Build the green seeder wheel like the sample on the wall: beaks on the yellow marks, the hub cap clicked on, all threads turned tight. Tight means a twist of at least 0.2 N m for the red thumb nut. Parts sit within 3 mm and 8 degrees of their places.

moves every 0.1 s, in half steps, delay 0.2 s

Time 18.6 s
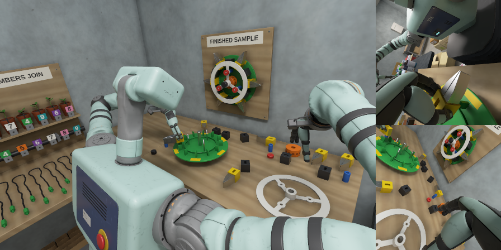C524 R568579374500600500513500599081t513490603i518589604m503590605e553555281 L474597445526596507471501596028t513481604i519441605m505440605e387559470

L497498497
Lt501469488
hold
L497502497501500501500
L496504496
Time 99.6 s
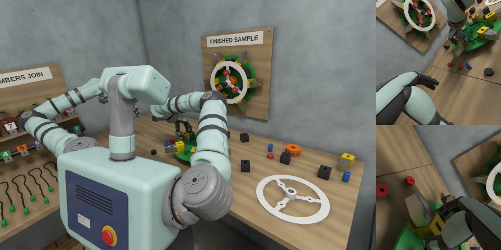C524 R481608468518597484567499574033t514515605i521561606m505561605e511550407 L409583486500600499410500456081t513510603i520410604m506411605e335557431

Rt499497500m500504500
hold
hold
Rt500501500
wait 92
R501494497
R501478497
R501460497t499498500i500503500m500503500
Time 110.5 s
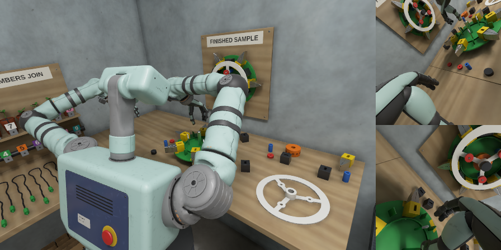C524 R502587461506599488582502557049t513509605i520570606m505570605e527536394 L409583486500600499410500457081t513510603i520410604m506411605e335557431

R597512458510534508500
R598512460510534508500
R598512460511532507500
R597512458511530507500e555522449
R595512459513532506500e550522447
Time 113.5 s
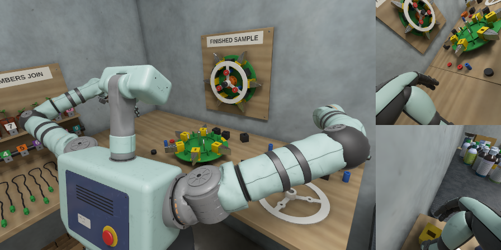C524 R636611409528585545563520425049t513509605i520570606m505570605e571559343 L409583486500600499410500457081t513510603i520410604m506411605e335557431

hold
R497496499
R496496500
hold
hold
hold
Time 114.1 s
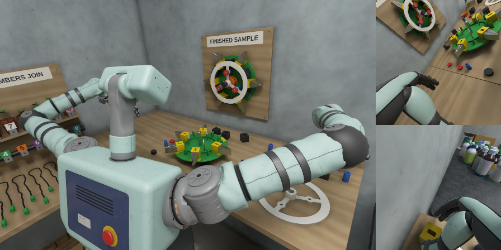C524 R635611409528585545563520425049t513509605i520570606m505570605e571559343 L409583486500600499410500457081t513510603i520410604m506411605e335557431

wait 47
R499514503t500501500i500499500m500499500
R502530506502498499500t500505500i500495500m500495500
R500536504
R498532501t500505500i500495500m500495500
R499518498t500504500i500495500m500495500
Rt500504500i500494500m500495500
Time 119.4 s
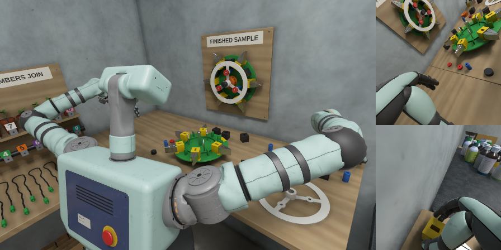C524 R636617411528584546563520425042t513512605i520566606m505566605e571561345 L409583486500600499410500456081t513510603i520410604m506411605e335557431

Rt500504500i500494500m500495500
Rt500499500i500494500m500499500
Rt500505499i499497499m500498499
Rt501519496i499492498m500492498
Rt503531490i498487496m499487495
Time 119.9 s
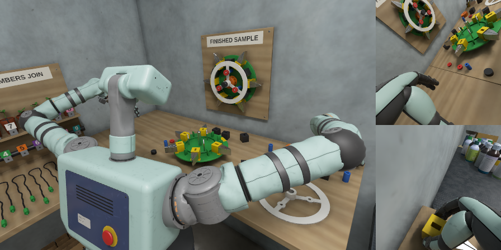C524 R636620411528584546563520425033t513515605i521559606m505561606e572562345 L409583486500600499410500456081t513510603i520410604m506411605e335557431

Rt504532488i498484495m499485494
Rt503532488i498483495m499484494
hold
hold
hold
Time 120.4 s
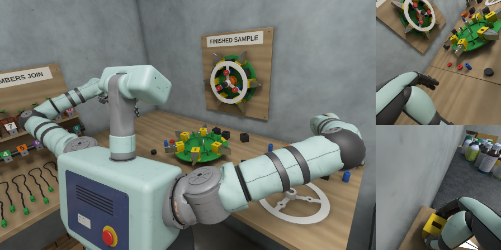C524 R636620411528584546563520425028t513518604i520559605m505560605e572562345 L409583486500600499410500457081t513510603i520410604m506411605e335557431

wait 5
R497480499
R496462500500498500500
R482458505500488500500
R469464510500478500500
R457474515500470500500
R452484518500466500500
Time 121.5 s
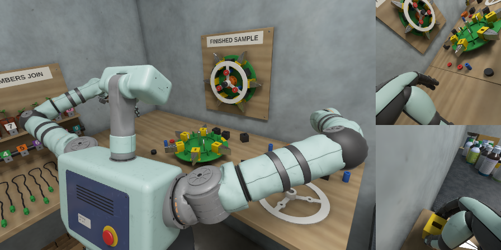C524 R634614411526584547566520428028t512518604i520559605m505560605e571560343 L409583486500600499410500457081t513510603i520410604m506411605e335557431

R451488519500464500500
R449490520501462502500
R449488520501462502500
R449488520500464500500
R449488520500464500500
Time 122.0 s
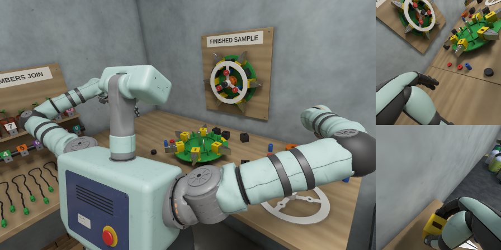C524 R619610418508584553587520455028t512518604i520559606m505560605e571558334 L409583486500600499410500457081t513510603i520410604m506411605e335557431

R449490520499462503500
R451490519499462503500
R451490519501464502500
R449490520500464500500
R449488520500464500500
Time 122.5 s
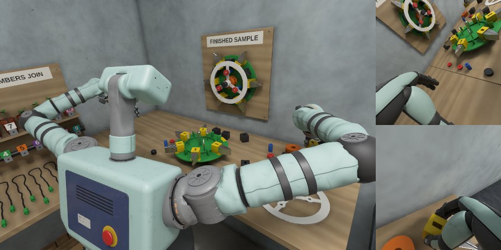C524 R606608423491585552597520485028t512518604i520559606m505560605e571558331 L409583486500600499410500457081t513510603i520410604m506411605e335557431

R449488520501464502500e499494506
R450488522501464502500e498492508
R450488522500462500500
R450490522500462500500
R449490520501464502500
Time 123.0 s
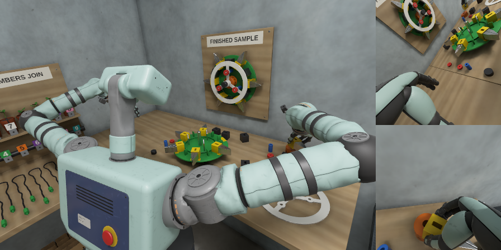C524 R590606430472585545595520522028t512518604i520559606m505560605e570557331 L409583486500600499410500457081t513510603i520410604m506411605e335557431

R449488520501464502500
R450488522501464502500
R450488522500464500500
R448490523500462500500
R448490523501462502500
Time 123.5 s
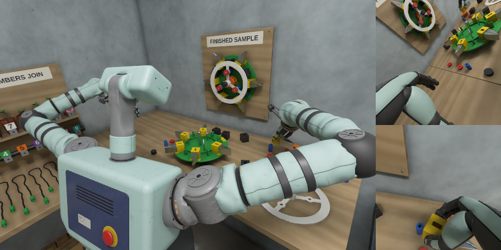C524 R578604436458584534584520551028t512518604i520559606m505560605e570557333 L409583486500600499410500456081t513510603i520410604m506411605e335557431

R448488523501464502500
R450488522500464500500
R449490520500464500500i497482494
R447490521500464500500e496498543
R447488524500464500500
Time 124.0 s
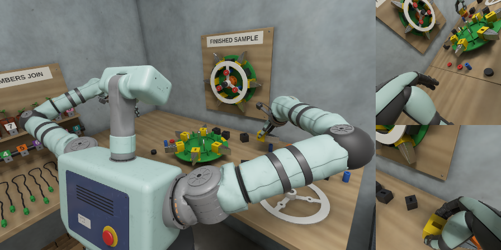C524 R563602442449584517560521577028t512518604i520559606m505560605e571558341 L409583486500600499410500456081t513510603i520410604m506411605e335557431

R448488523500464500500
R447490521501464502500
R447490521501464502500
R448488523500464500500
R448488523500464500500
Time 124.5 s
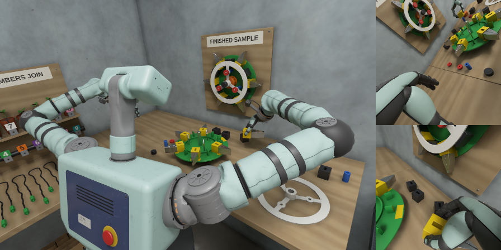C524 R548600448446584499530521593028t512518604i519559605m505560605e570558352 L409583486500600499410500456081t513510603i520410604m506411605e335557431

R447490521501464502500
R447490521501464502500
R447490521500464500500
R446490522502464499500
R447488521502466499500e471522563
